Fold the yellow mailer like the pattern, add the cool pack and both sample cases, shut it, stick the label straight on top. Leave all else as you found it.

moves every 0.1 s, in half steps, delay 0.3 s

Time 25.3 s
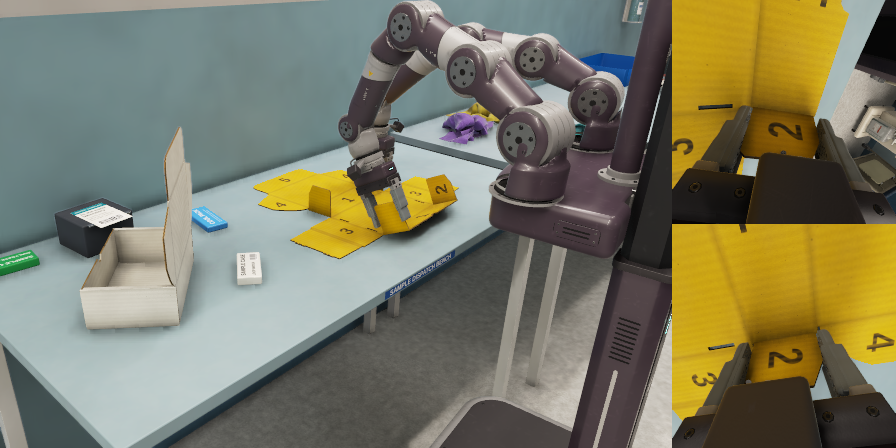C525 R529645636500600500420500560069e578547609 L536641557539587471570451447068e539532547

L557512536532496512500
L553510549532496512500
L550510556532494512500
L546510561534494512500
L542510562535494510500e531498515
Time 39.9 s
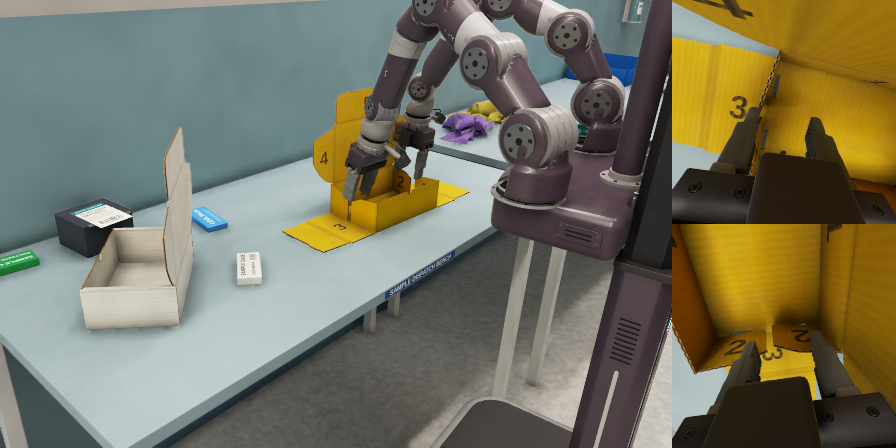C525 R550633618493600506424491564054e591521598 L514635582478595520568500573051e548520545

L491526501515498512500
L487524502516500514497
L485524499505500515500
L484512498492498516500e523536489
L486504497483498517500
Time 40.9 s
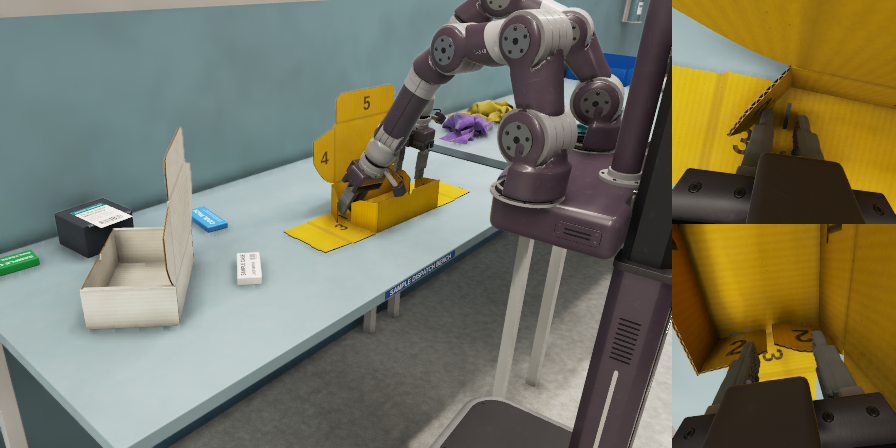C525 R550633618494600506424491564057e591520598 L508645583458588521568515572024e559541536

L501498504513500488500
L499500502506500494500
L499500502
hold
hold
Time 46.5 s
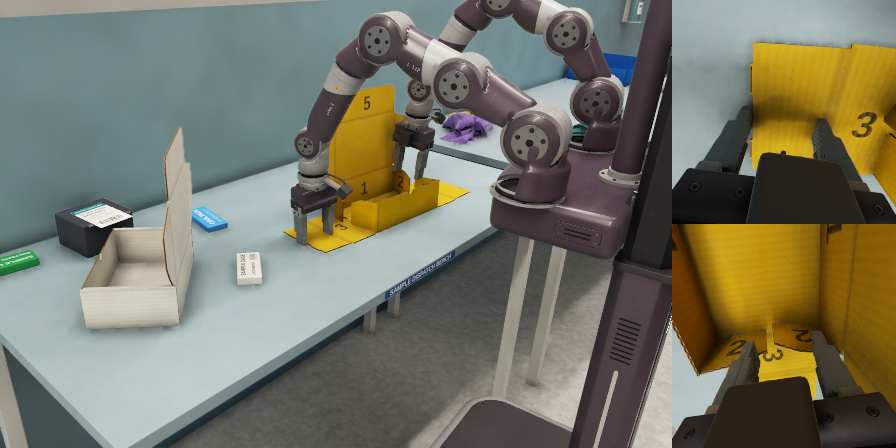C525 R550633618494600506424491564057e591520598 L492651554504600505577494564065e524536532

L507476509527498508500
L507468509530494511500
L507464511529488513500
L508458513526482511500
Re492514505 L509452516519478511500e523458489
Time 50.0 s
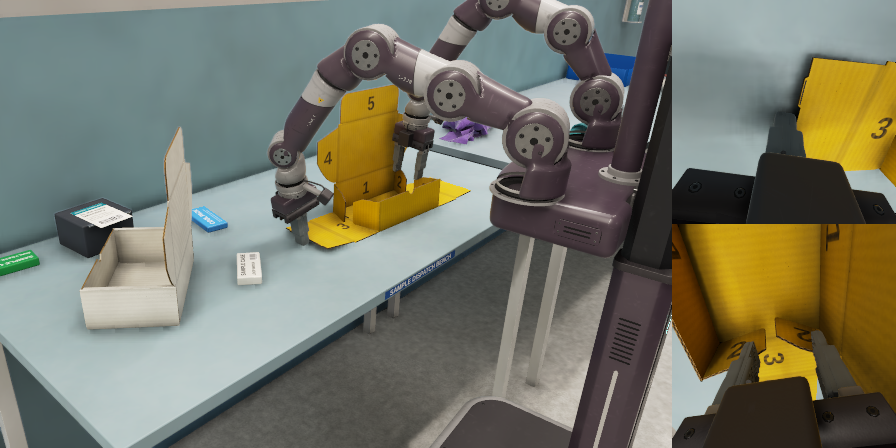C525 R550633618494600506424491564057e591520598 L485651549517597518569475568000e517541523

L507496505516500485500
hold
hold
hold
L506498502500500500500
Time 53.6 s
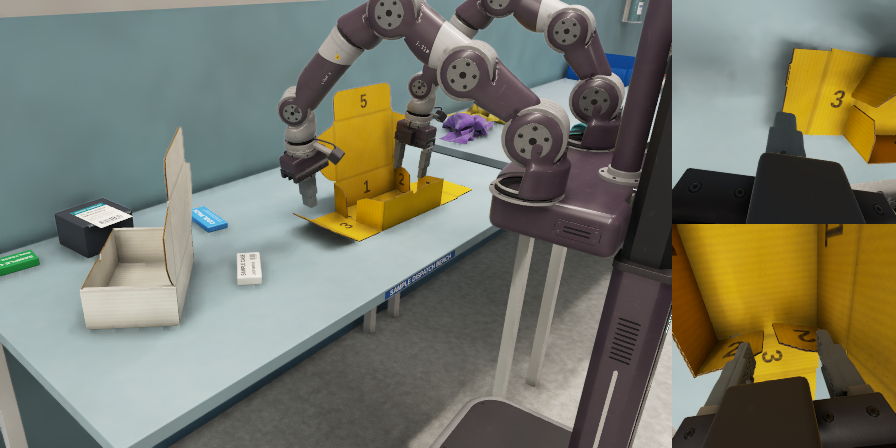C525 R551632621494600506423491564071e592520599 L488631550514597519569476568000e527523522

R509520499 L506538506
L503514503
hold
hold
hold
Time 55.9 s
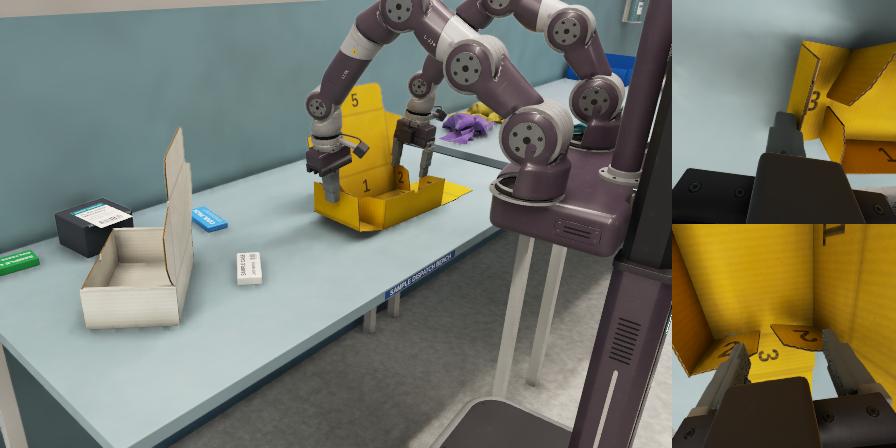C525 R551632622494600506423491563078e593520600 L503628565506600506570491571000e537519534

R510522497 L519482519
hold
L501500503
L501500503
hold
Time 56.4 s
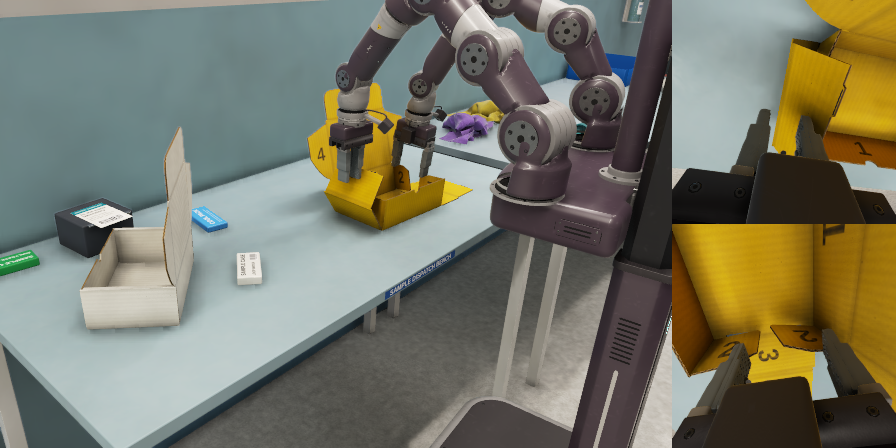C525 R552632622493600506423491563078e593520600 L510621572500600500570500571030e546514538

hold
R511522498495502496495 L514498514500500500536
R513522498495502496490 L525500524501500498540
R518524498 L525506526504500495540
R515522499495500496496 L517516523510500491527
R516524497 L513528522516500485500
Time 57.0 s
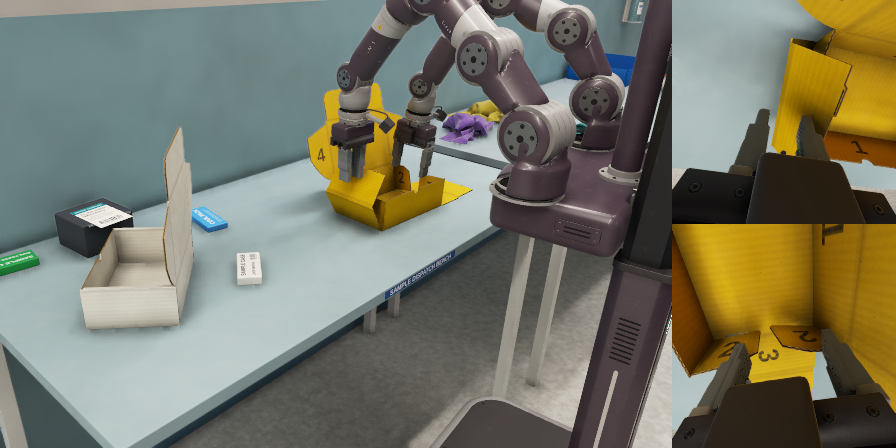C525 R552632622493600506424491564067e593520600 L512621574500600500570500571047e546514538

R513522498495500496496 L512536521520500480500
R514524497 L506542519523500477500
R511522498 L499542515523500478500
L500528506516500486500
L501510503
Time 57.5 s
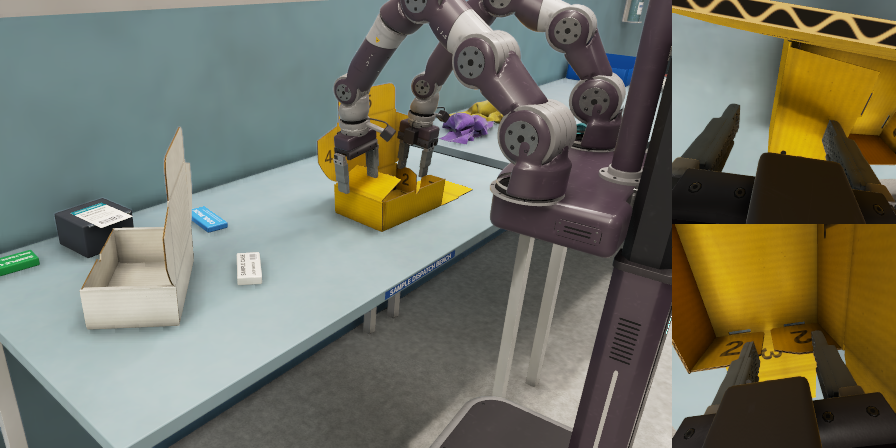C525 R554633622493600506424491564057e593520600 L516628580515598514569479570090e541520540

R510522497497500497500
hold
hold
L517498517499500502468
L532498530499500504466
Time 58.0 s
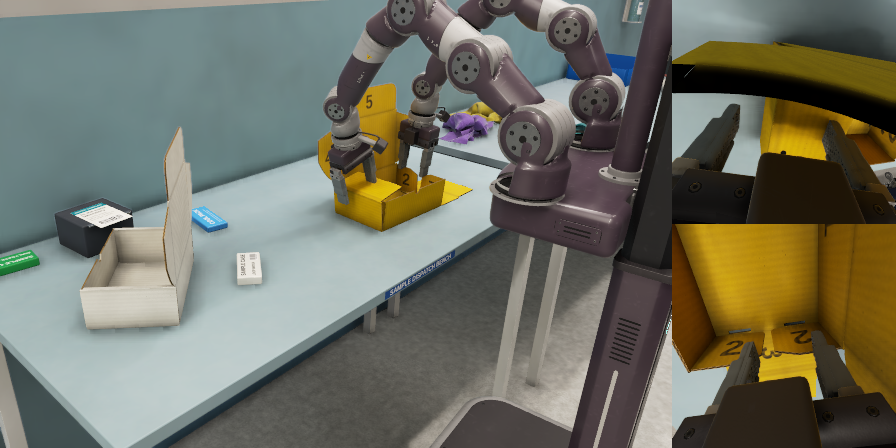C525 R554633622494600506423491564057e593520600 L516632580521595521567470568090e537523540

L528500527495498513500
L514502514493496525500
L506504506490496528500
L501506504489498524466
L499508504488500521500
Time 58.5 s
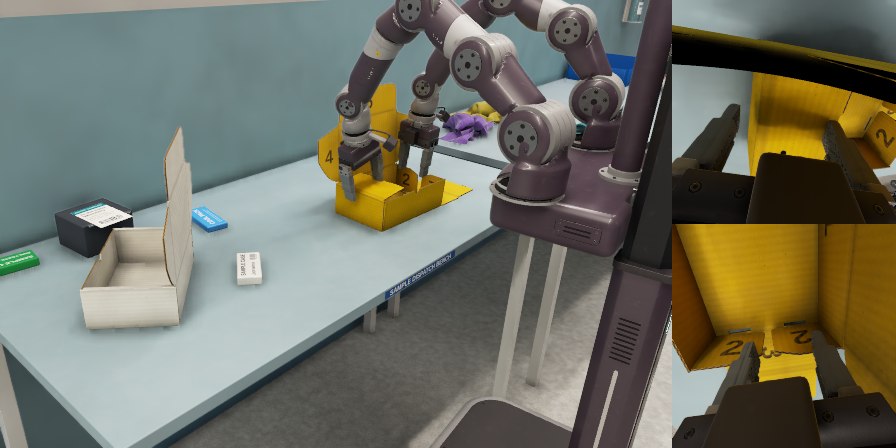C525 R554633622494600506423491564057e593519600 L520632585514597519568476569090e541522542

L498510506490500522497
L495522507505500521500
L492532510520500520500
L486540510527498520500
L480540510527498520496
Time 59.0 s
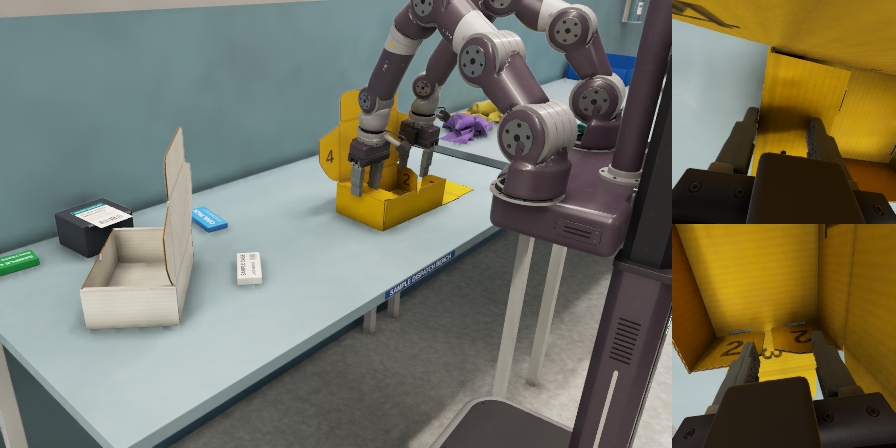C525 R554633622494600506424491564057e593520600 L520634586490599513571498571053e549520547

L474542512525498520500
L472530513521498518497
L476520506506500519500
L483510500490500522500
L488504498482500521500
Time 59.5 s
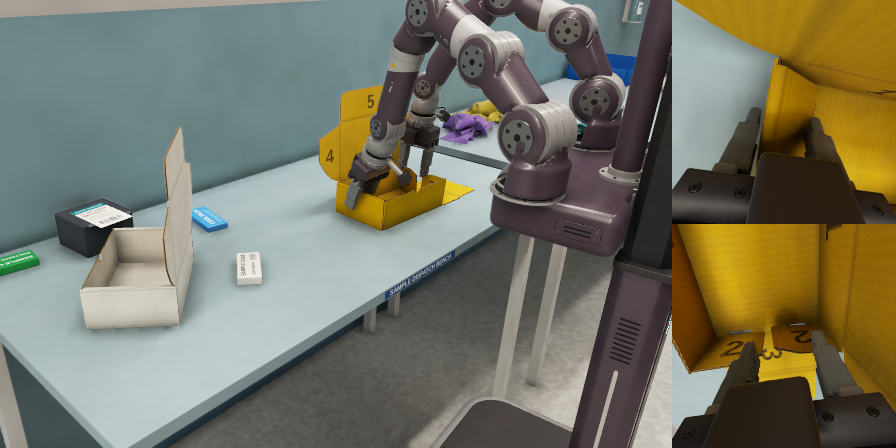C525 R554633622494600506424491564057e593520600 L516643588475591532570494571046e547525549

L491502495481500519478
L488500491490500509500
L488502487501498498490
L490502492510498491490
L497500497514498486490
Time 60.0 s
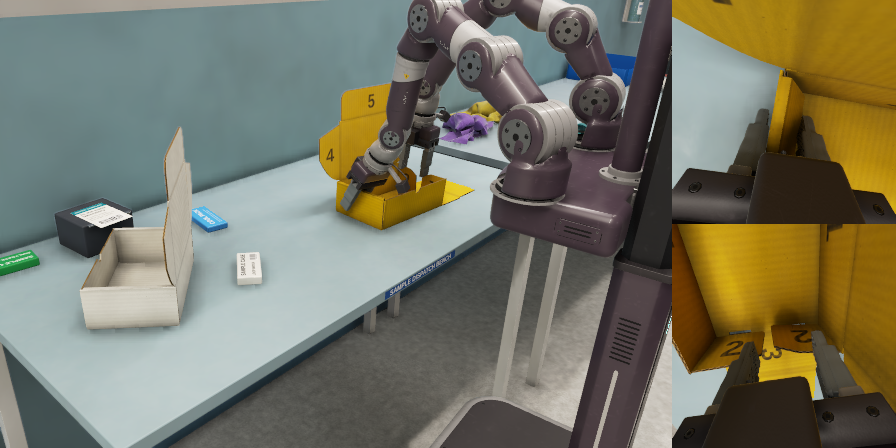C525 R554633622494600506424491564057e593520600 L511644588461588525571511570026e548528553

L501500498508500490491
L499498496501500496492
L499498496500498500493
L499500496500498500493
L497500497500498500494
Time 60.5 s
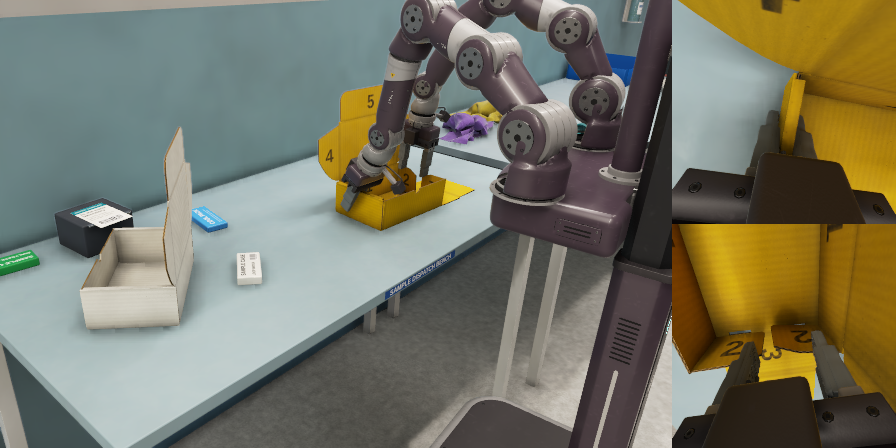C525 R554633622494600506423491564057e593519600 L511645587468589532571500570013e545528550

hold
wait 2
L497516501497500501505
L498532506494500504500
L500540506495500502505
L499542504497498501505
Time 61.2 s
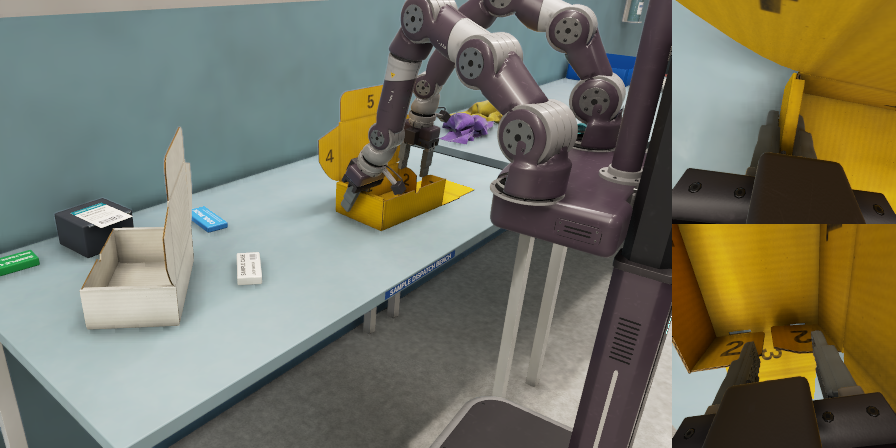C525 R554633622494600506423491564057e593520600 L511645587468589532571500570013e545529550

L497534501
L498530499497498503510
L497532501496498505509
L497530501
L499530504500498506500
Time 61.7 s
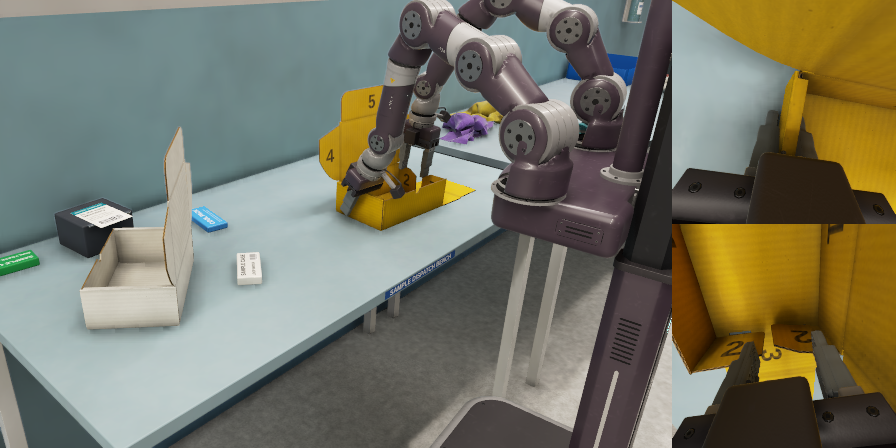C525 R554633622494600506423491564057e593520600 L511648588468589531572502570014e544531551

hold
hold
hold
hold
hold
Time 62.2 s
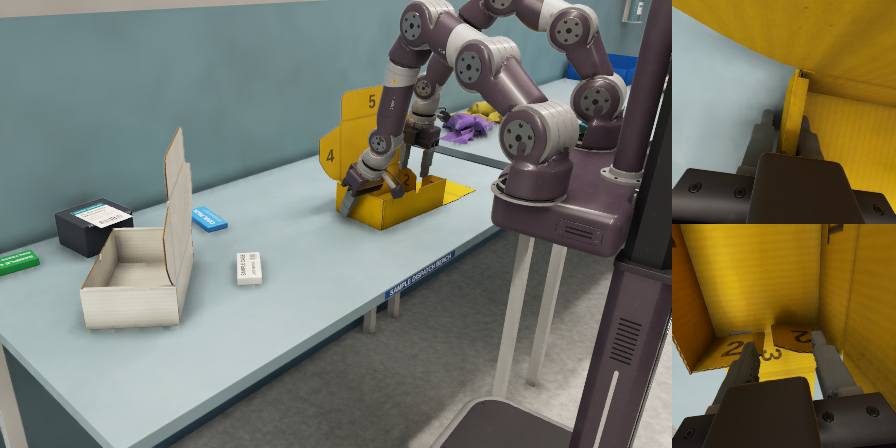C525 R554633622494600506423491564056e593520600 L511648587468590528572504569023e544532552

L498518506508498503500
R507518498 L499508508511498500477
R509504499495504496500 L498506506
R511490498495510496500
R518478502496522499500 L497508503505498504500
R523470508497532501490
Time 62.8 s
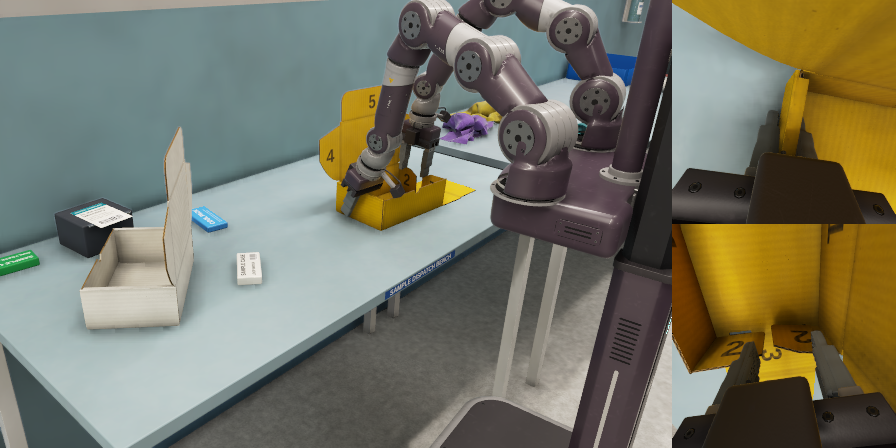C525 R555633622495600506424492565057e594519600 L511648588470590531572500569013e544531551

R529478513497538501500
R533488516498538499482
R534496519498538499500
R533498520498538499487
R535498521498538499500
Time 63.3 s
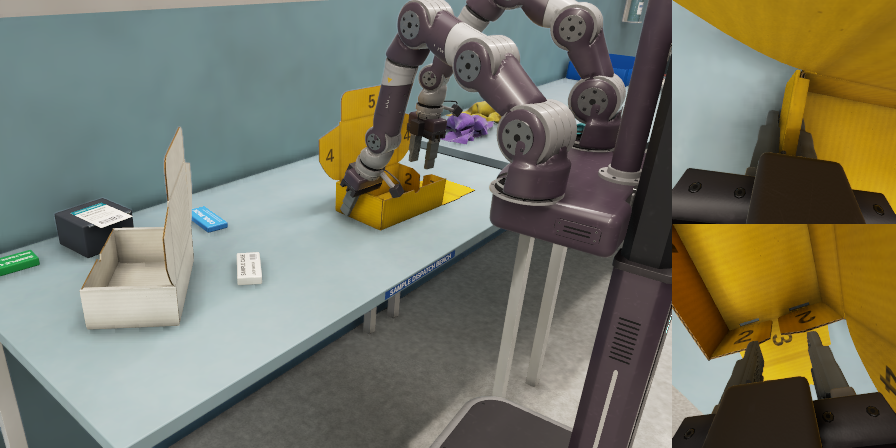C525 R560628624496600504442494581036e598515600 L511648588470590531572500570013e544531551

R535498521498538499487
R533498520498538499500 L500508500
R533498520498538499491
R533498520500536500500
R533500520500538500500
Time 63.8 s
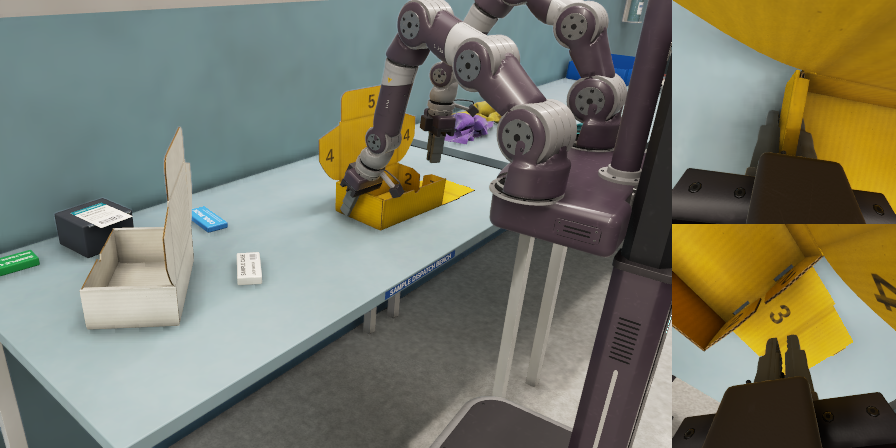C525 R570627630498600503477496597009e603513604 L511648588470590531572500570013e544531551

R532504522498538499500
R530506523498538499500
R527510525498536499500
R527514525498536499500
R525516526498538499500
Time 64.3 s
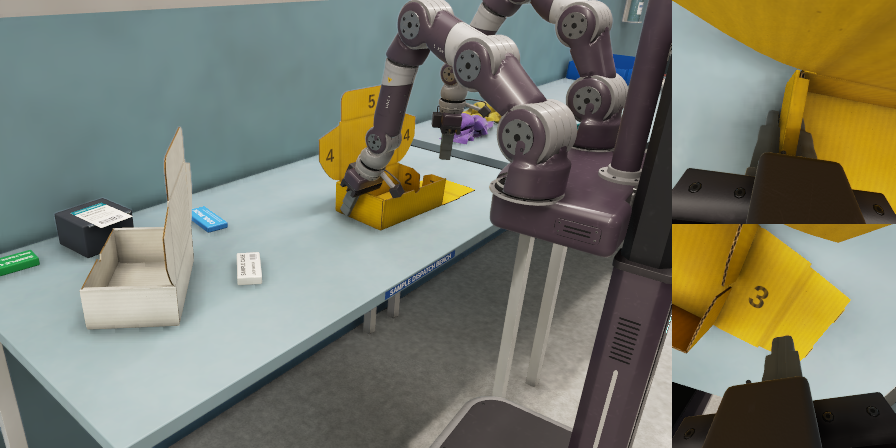C525 R578628636499600502509498600000e607513607 L511648588470590531572500570013e544531551

R523516525500538500500
R523516525500538500500
R523516525498538499500
R523516525498538499500
R523518525500536500500
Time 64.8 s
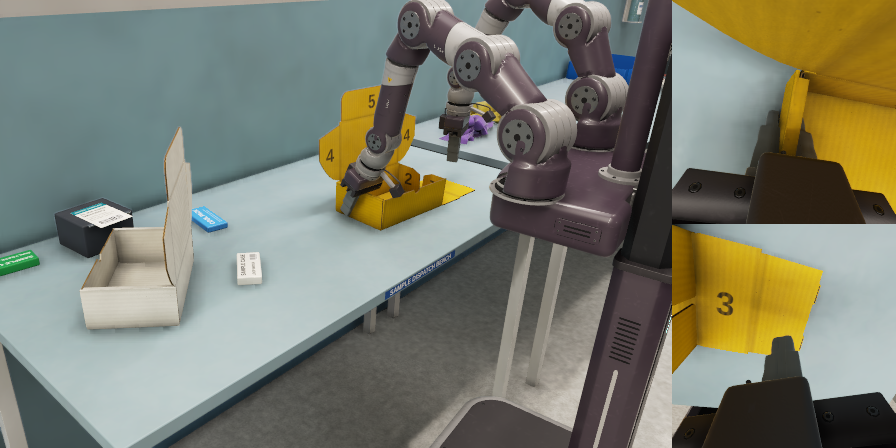C525 R585632643499600501545499589000e609517614 L511648588470590531572500570013e544531551

R519522524500522500500
R517526519
R514530514
R510534508
R503538503
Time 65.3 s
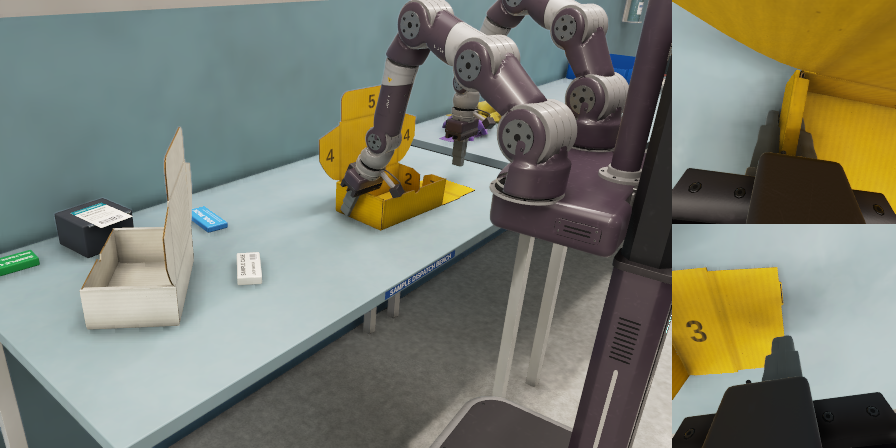C525 R590637650500600499565501576000e611520619 L511648588470590531572500570013e544531551

R499538497
R499534497
R501528498
R501520498
R499512497
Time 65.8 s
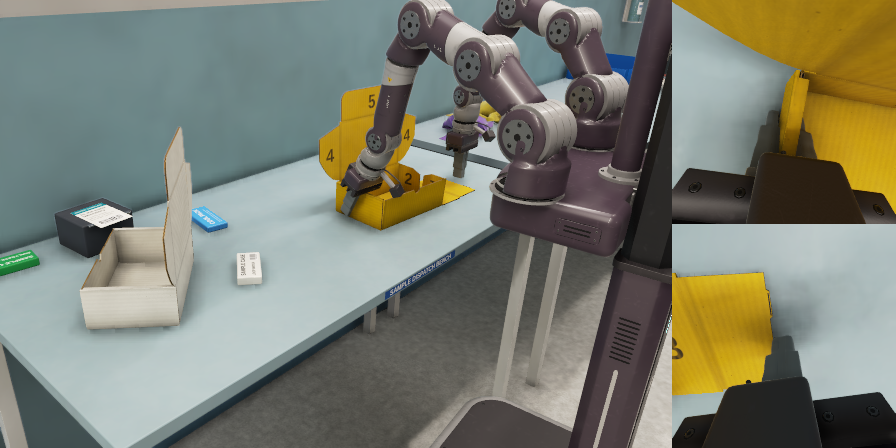C525 R591648651500600499565500576000e609529625 L511648588470590531572500570013e544531551

R499506497
hold
hold
R493502491
R484500486
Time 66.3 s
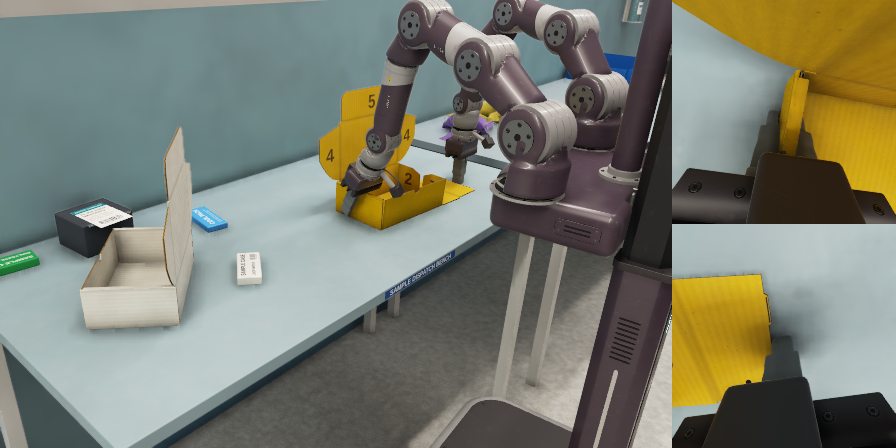C525 R591651651500600500565500576000e608531626 L511648588470590531572500570013e544531551

R486500486
R491500488501500503500
R491494488507500511500
R491486488512498519500
R491476488516498525500
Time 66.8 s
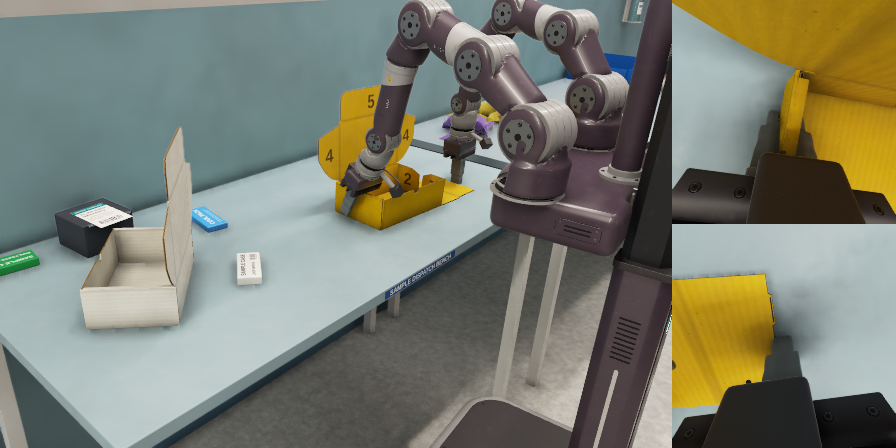C525 R590651651501600501565499576000e607531625 L510648588470590530571500570013e543531551

R493470489517500530500
R490462486516504531500
R483452481514508533500
R478442473506512525500
R471432468496516516500
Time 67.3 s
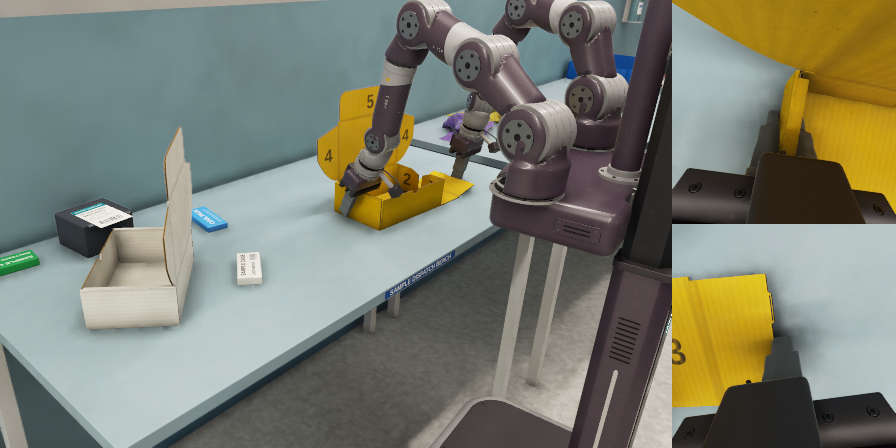C525 R589645650479596517567502574000e618527614 L510648588470590531572500570013e543531551

R465432466489510502500
R462438465484498490500
R459444462485492484500e446428519 Le501508503
R454452456487494478500
R451456453489496473500
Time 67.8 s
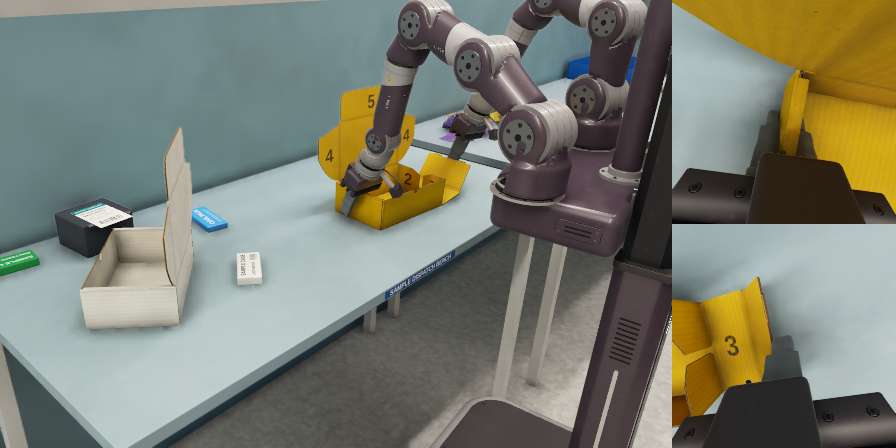C525 R583630643472594518573509568000e622519603 L511648588470590531572500570013e543531551

R456468457487498470518
R465476466484500473500
R475484474483500481540
R480490478490500492524
R483494481496500499526
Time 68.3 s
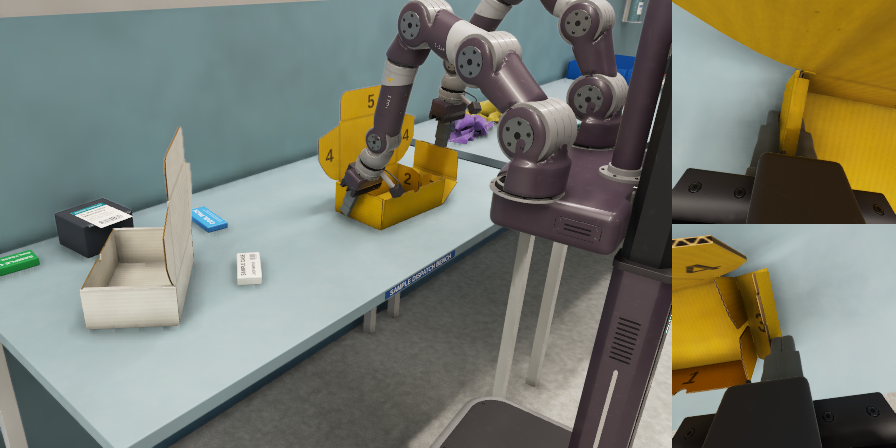C525 R571618632496600504572500570018e607507602 L511648588470590531571500570013e544531551

R483496481500500500500
R483502483500500500522
R485508484
R484516486497500503500
R480522484494500506500
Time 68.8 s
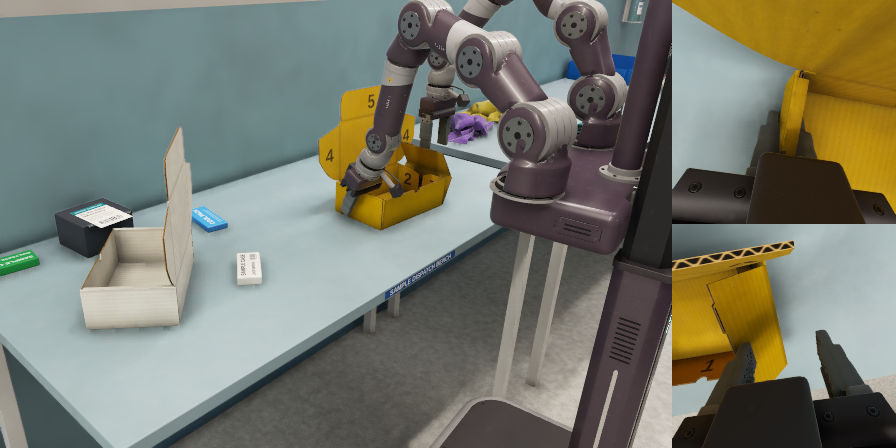C525 R566617627500600500572500570087e604508601 L511648588470590531571500570013e544531551

R476530483490500511500
R476540485482500519500
R482546491479500522503
R486548497479500524500
R491540501482500519500
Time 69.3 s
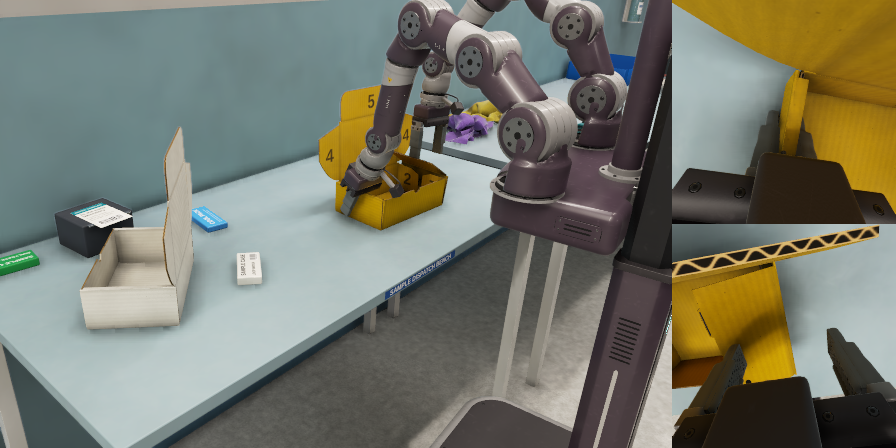C525 R561624623492599491571512569087e600513604 L511648588470590531571500570013e544531551

hold
R500504500
hold
hold
hold
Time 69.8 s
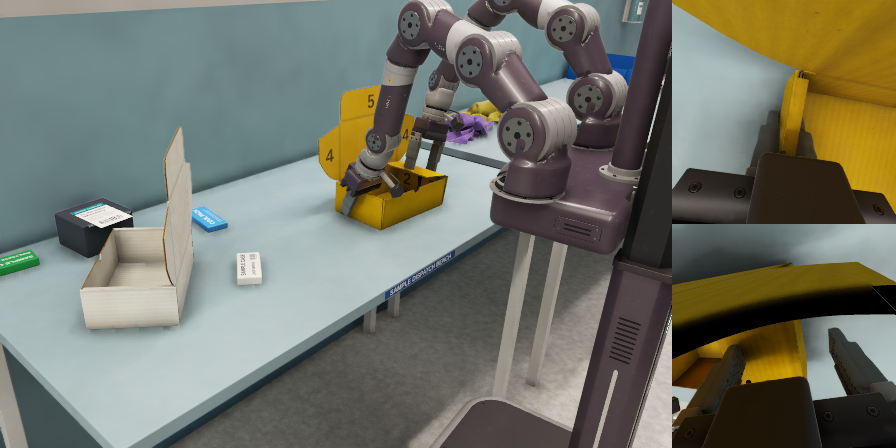C525 R559631623480596479568529567090e600519610 L511648588470590531571500570013e544531551

hold
R483498483500500500468e497506486
R468498470502500501466
R473498473514502497500
R484500486525504494500
R494504494526504492500
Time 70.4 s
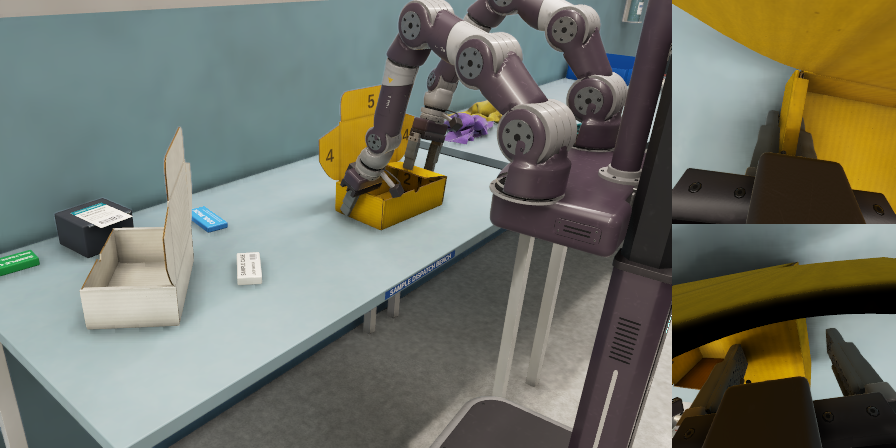C525 R556632621479596479568529567070e600519609 L511648588470590531571500570013e544531550

R495506496522502491497
R494508498520502490500
R494512500519502494497
R492524504517502511500
R491534507515502524497
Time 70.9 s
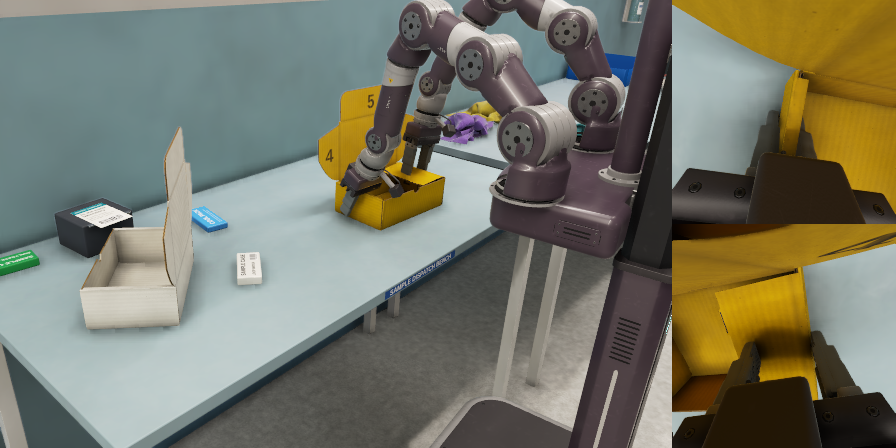C525 R554632619488599502571508570056e594517600 L510648588470590530571500570013e544531550

R490534509512502526500
R490530509511502523500
R492526510510502520496
R493528512512504519500
R491530518513504522500
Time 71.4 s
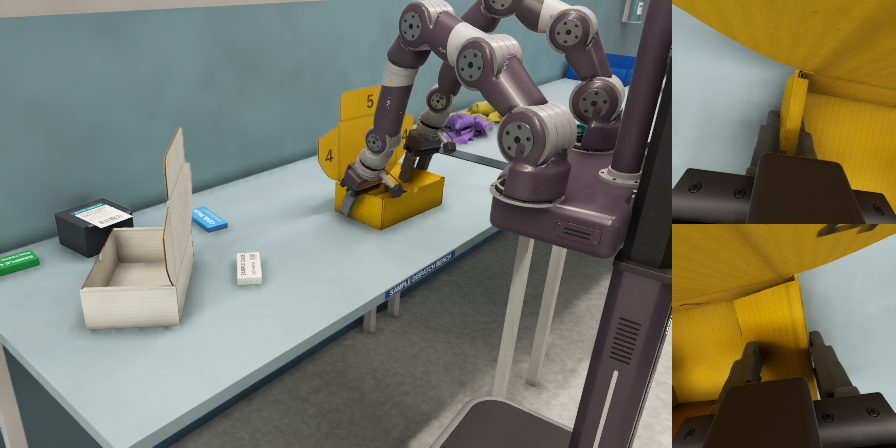C525 R552638621473595514571510570052e594521599 L510648588470590531571500570013e544532550

R494528517514502514497
R500514513517500500500
R503504510517500487500
R504500506519500481500e477500481
R504500506519502481500
